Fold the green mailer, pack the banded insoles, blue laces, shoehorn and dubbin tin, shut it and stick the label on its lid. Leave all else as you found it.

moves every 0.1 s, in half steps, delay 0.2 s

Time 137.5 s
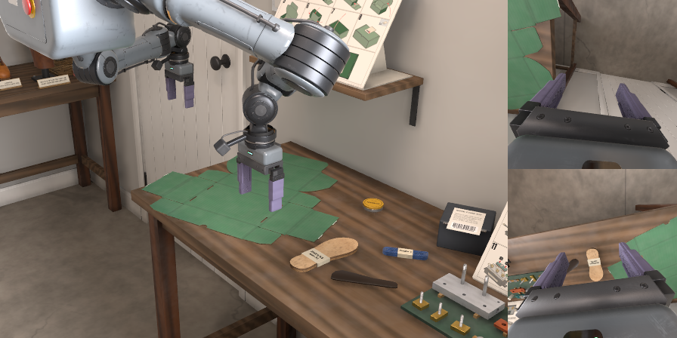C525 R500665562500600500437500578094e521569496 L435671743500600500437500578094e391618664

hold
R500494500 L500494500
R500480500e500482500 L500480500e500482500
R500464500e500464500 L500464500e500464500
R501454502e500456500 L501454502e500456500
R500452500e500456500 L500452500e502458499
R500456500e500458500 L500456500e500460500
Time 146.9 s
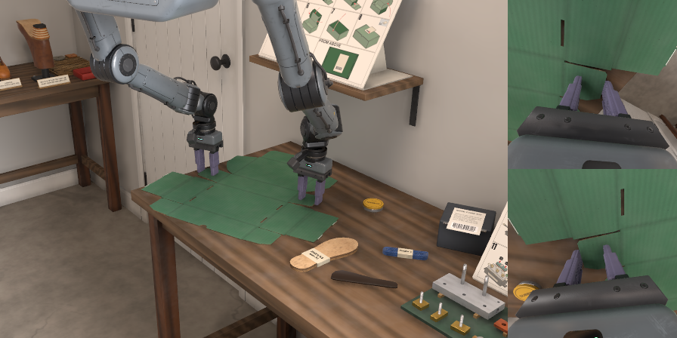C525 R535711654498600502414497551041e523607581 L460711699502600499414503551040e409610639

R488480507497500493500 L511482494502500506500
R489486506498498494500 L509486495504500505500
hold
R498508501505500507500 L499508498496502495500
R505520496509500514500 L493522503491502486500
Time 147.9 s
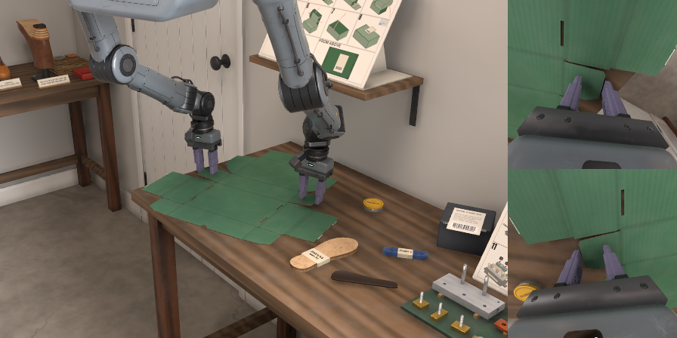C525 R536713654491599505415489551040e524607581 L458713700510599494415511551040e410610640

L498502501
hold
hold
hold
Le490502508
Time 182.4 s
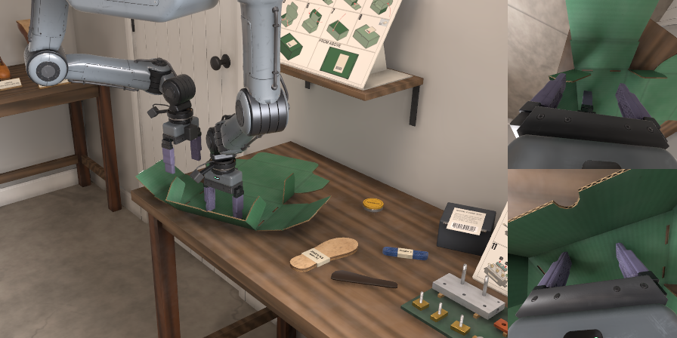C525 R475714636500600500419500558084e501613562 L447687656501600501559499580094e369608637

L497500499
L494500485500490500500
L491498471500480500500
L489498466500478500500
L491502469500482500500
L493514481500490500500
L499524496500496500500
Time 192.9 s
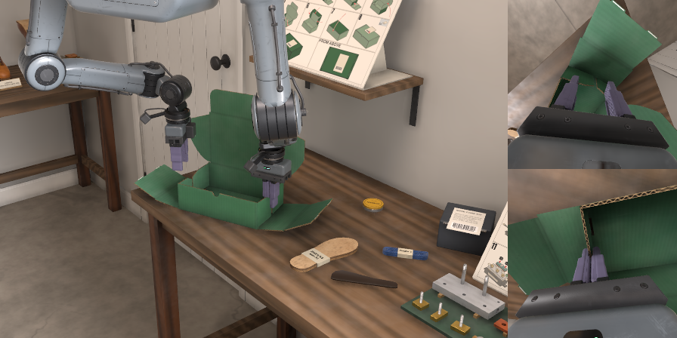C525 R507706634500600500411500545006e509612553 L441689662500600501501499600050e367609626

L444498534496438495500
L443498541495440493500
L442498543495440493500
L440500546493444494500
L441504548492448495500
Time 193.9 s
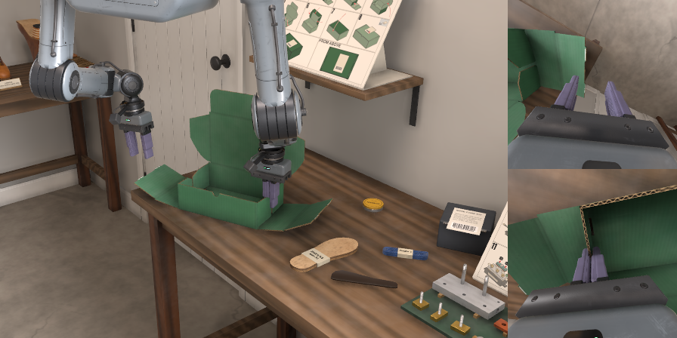C525 R507706634500600500411500545006e509612553 L411693686512599495415513551050e383611612

hold
hold
hold
hold
Le480498510
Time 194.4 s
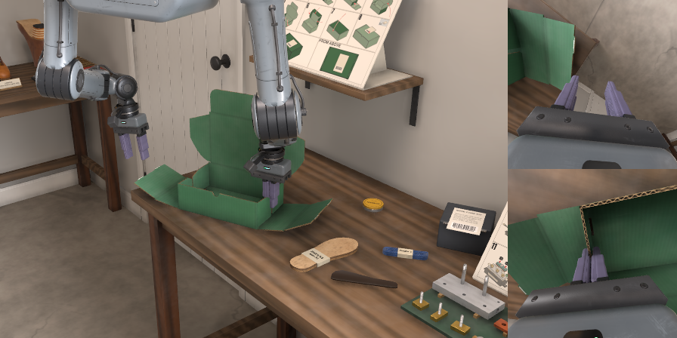C525 R507706634500600500411500545006e509612553 L408696689513599494412514545050e383612615

Le464496518
L498500501e459494522
L500504500e458492524
L500548506501500504500e456492536
L499600513504498509500e468492551
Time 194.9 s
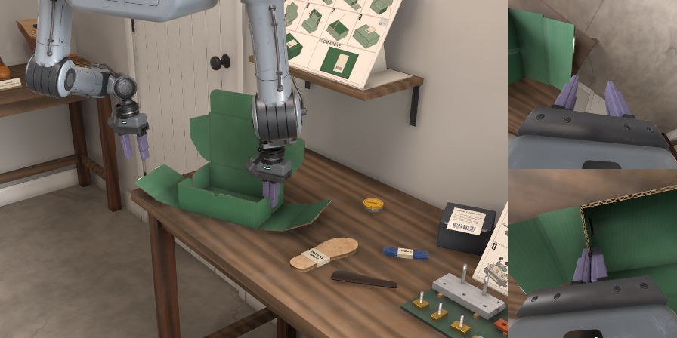C525 R507706634500600500411500545006e509612553 L408696689512599495412513545050e375611619

L503594507507500512500
L510552498509500512500
L521514488504500505500
L529488485499500496500
L540454481496500491500
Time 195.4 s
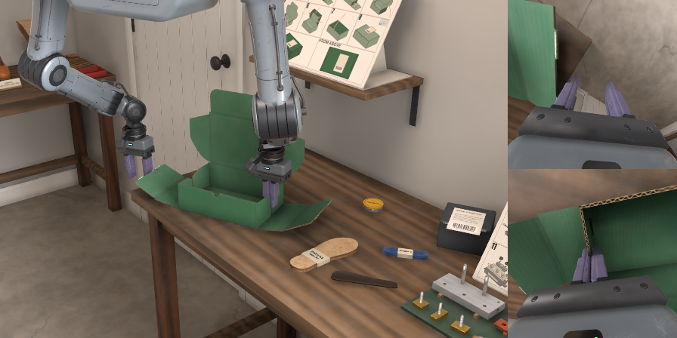C525 R507706634500600500411500545006e509612553 L411713689504600499411504545050e371610627

L551424472493500488500
L564414465493500488500
L571420463493502488500
L582434456493502488500
L591448453493500488500
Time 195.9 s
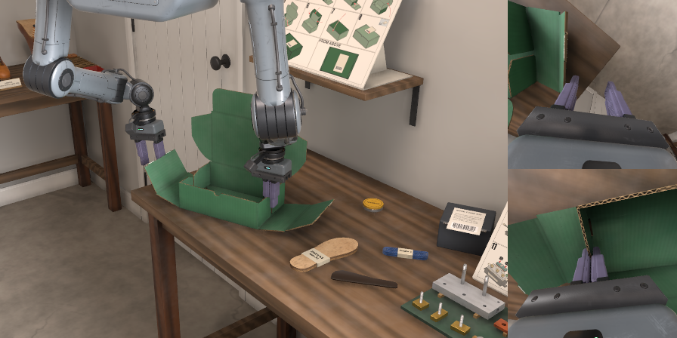C525 R507706634499600499411500545006e509612554 L425695682515599494412516545050e380611615

L591470453489500483500e563502474
L586494457486500475500
L575516461485500471500
L568530464484500470500
L556536473493500477500
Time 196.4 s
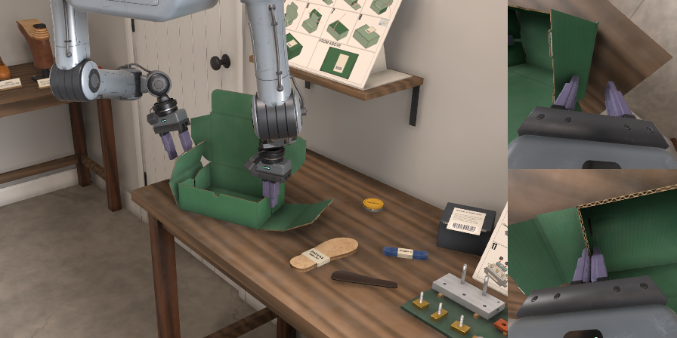C525 R507706634500600500411500545006e509612553 L448689670533593484417537542050e396611609

L547536478507500491500
L527536488522498507500e436498483
L509532496534496517500e399496499
L496528501541496523480e391492522
L496528500543494522500e411492542
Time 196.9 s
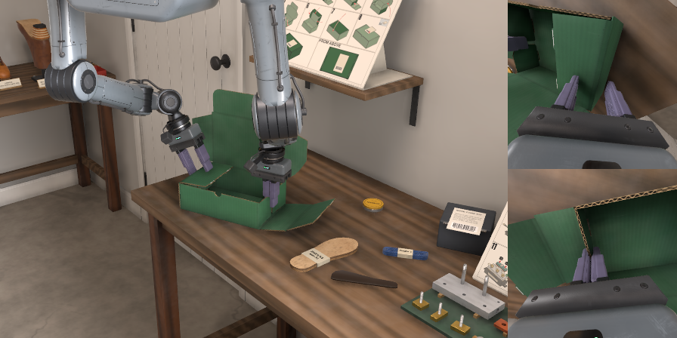C525 R507706635500600500411500545006e509612553 L458698666537593495418535546050e386611608

L496532495542492521500e448496549
L493534494542490521500
L487534499542488516500
L482534504540490509489
L481528507527492509500
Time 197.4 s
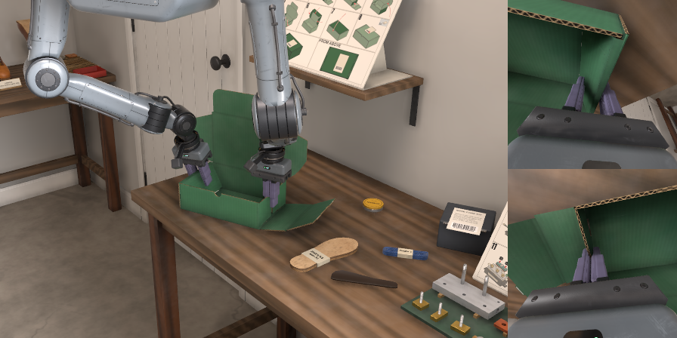C525 R507706635500600500411500545006e509612553 L458705665519593533411502545030e375611618

L479530506514492514490
L477530507509494514490
L475530507509494512490
hold
L475528507507492514490
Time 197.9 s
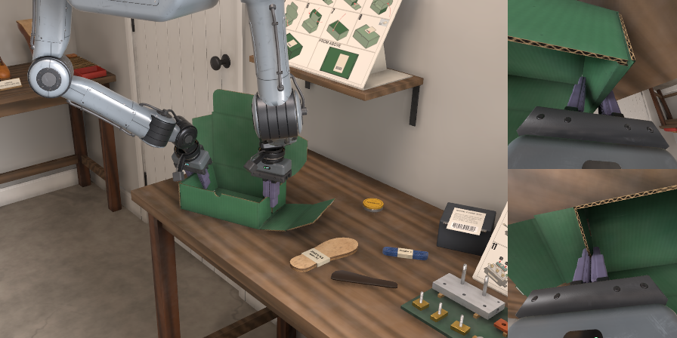C525 R507706635500600500411500545006e509612553 L458706666518589542410498544025e376611619

L475528507507492514490
L477528507507494514490
hold
hold
L485518506508494516490
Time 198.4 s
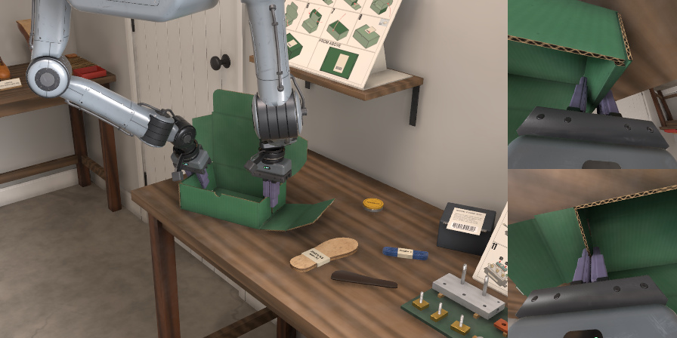C525 R507706635500600500411500545006e509612553 L457706666519589542410498544021e376611619

L489510506
L491504505
L491500505
L492502507
L492504507507496512490
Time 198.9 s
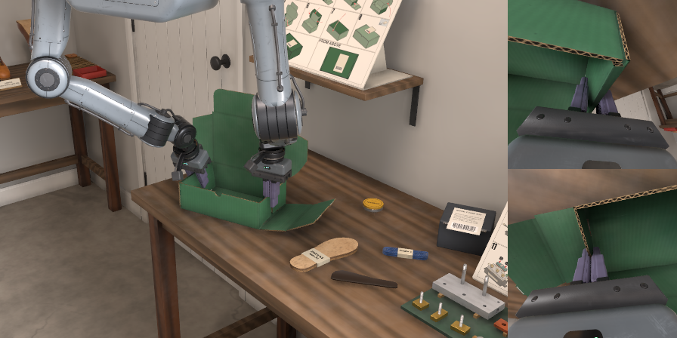C525 R507706634500600500411500545006e509612553 L457705666517589543410497544019e376611619

hold
hold
hold
R499506496500500500524 L499502503502494506505
hold
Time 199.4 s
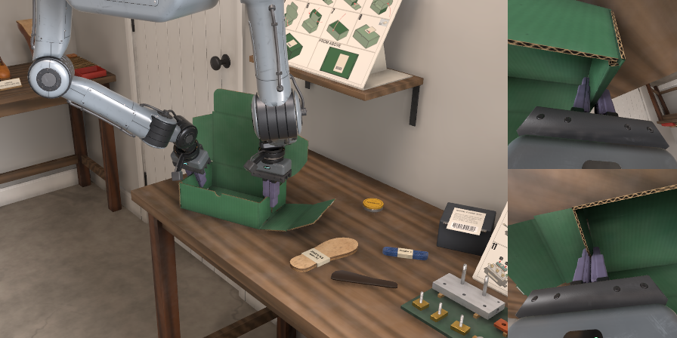C525 R507706635500600500411500545006e509612553 L456705667515588545410493544014e377611619

hold
hold
hold
hold
R500482500
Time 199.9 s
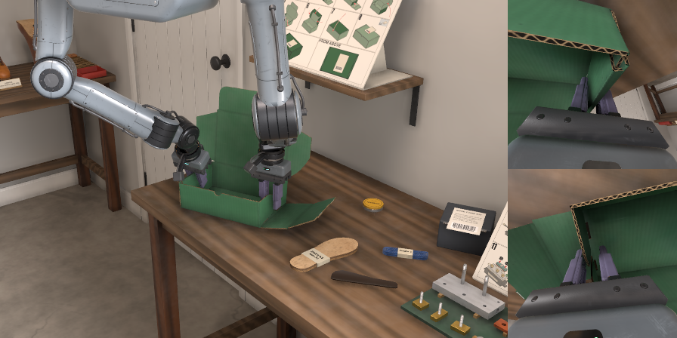C525 R507706634500600500411500545030e509612553 L456705667512588546410491542019e379612619

R500450500 L500502500500500500500
R519430495501500502520 L500502500
R552424485502500506500
R585440470503500507500
R605468456503500507500
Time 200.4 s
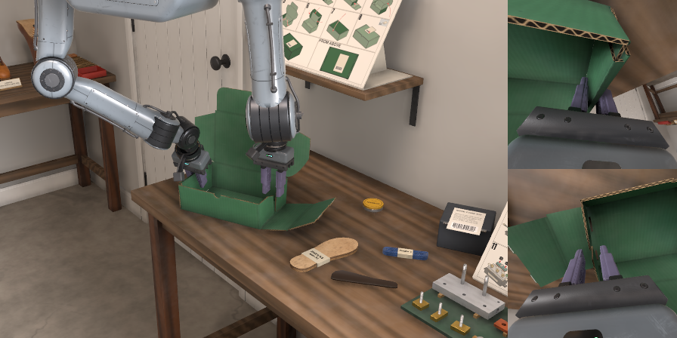C525 R512692633498600501411497545030e504612548 L456705667512588546410490542019e379612619

R613488447505500507500 L500504500
R614496444506500504500e487502522 L500514500
R607504449506502504500e509504524 L502520499
R599516456508502504500 L503518501
R580528468506500504500 L501514502500498500490
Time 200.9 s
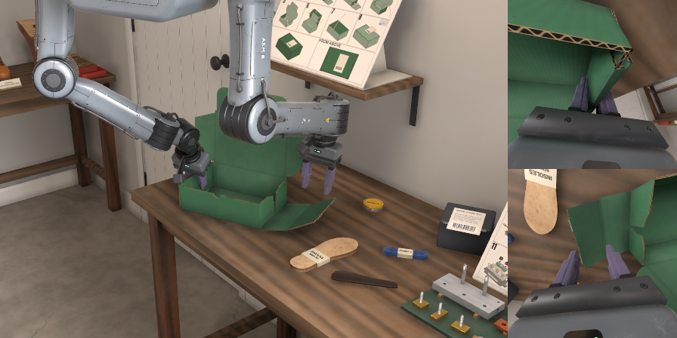C525 R542688620492599507411490545050e496612551 L456708667512588546409490541019e380612619

R564538476498500505500
R542532486493500505500
R519514493 L498500501
hold
hold
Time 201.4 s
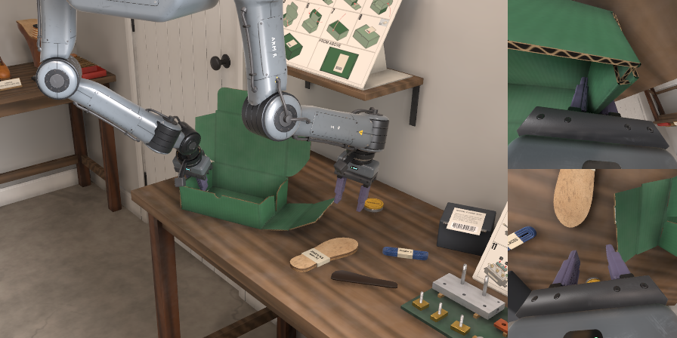C525 R557695614488599506412486545050e507612555 L457709667513588545409492541016e381612619

hold
L494502502
hold
L494502502502500506492
hold
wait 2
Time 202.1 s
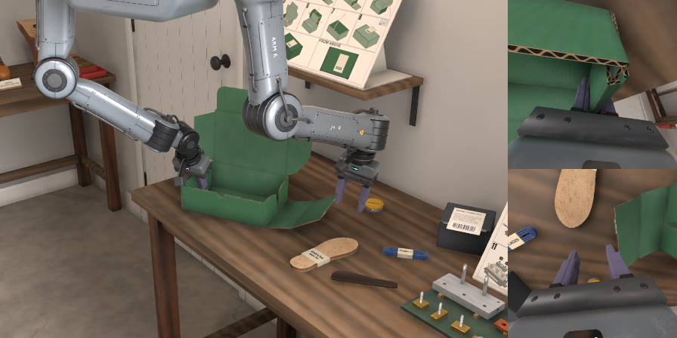C525 R557695614488599506412486545050e507612555 L457709667514588545409494541015e380612619

L493506503504500509504
R498502501
hold
hold
hold
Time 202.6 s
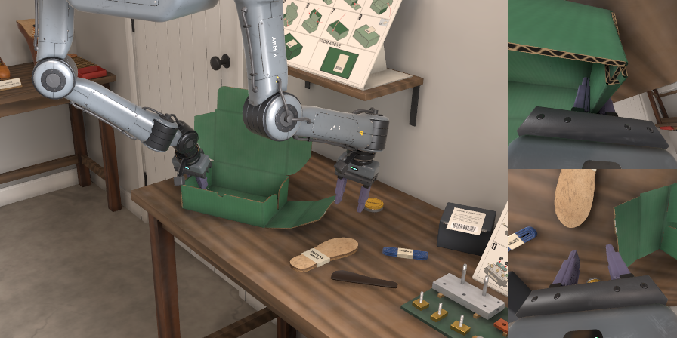C525 R556696614488599506412486545050e507612555 L457709667515588545409495541014e379611619

hold
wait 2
R511550528499492496500
R521592550496488491500
R513576534494492485500
R489540517499496485500
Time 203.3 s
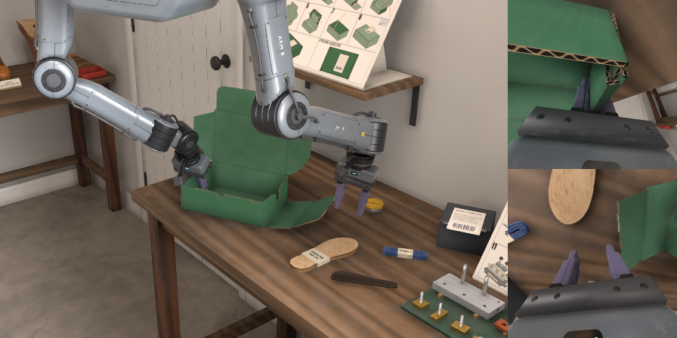C525 R559706620491599504410490541050e516611557 L457709667515588545409494541014e379612619

R470510511506500493500 L493504498
R463482516513502500500
R455452521517502504500
R443434524517500506500
R433430527515500507500
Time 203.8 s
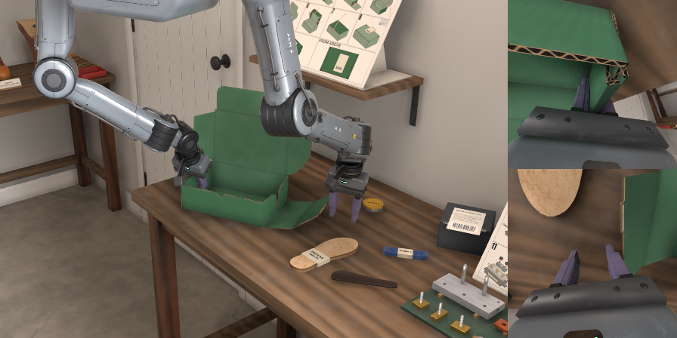C525 R552705625495599511409491541050e512612552 L457709667515588545409494541014e379612619

R428436531511500511500
R422446536503500514500
R416458538498498518500
R414474539498496524500
R418492537501496532500
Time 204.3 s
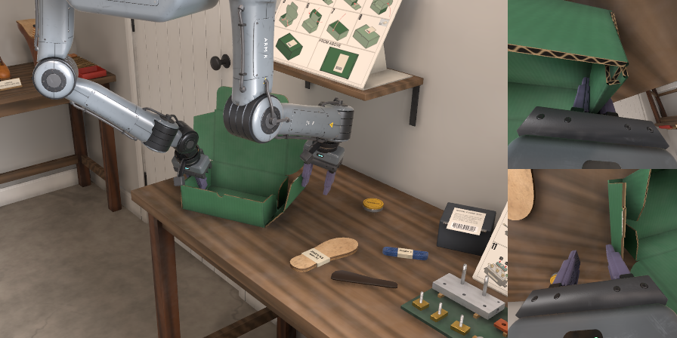C525 R532689633484597518411478539050e494613556 L457709667515588545409494541014e379612619

R423514535503496537500e480494582
R430528530504496535500e511496562
R443534526507496519500
R455536521507500497500
R476536511509504473500
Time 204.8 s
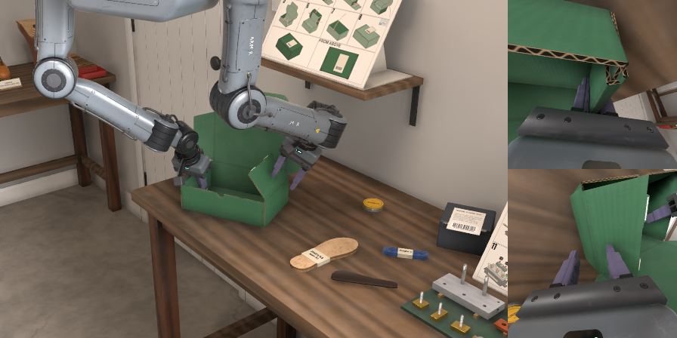C525 R513693642458589520418454535050e489612571 L457709667515588545409494541014e379612619

R494534502508504454500
R503532497510506447488
R499536496511510449500
R493542494511510449500
R500536494515510454500
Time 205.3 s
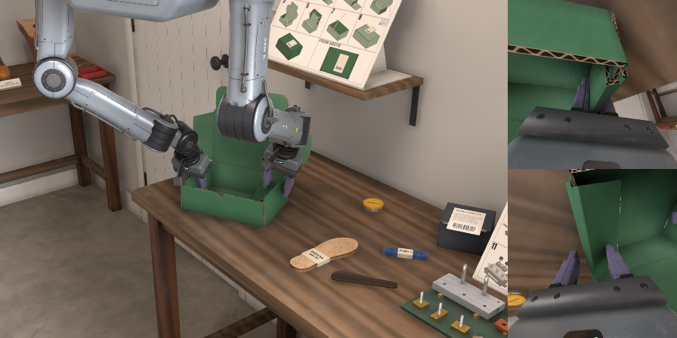C525 R510702644494595529409483537050e496612547 L456709667515588545409494541014e379612619

R507532491519510461491
R509524490513508472500
R508516493502506482489
R509510495498504490500
R507510495497504493490
